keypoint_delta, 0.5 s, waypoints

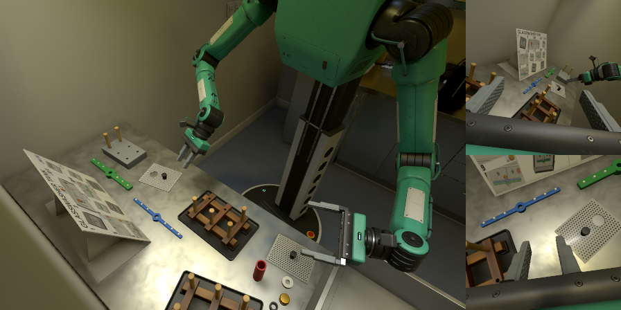R -147 684 688, -51 78 -38, -59 1 81, 36. L 224 531 327, -95 10 30, 26 -29 92, 110. Base. Camera 848, 5 68 73, 100 -7 0

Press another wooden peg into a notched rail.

R351501606464500532492500547 L500500501499500499499499499 B500500500
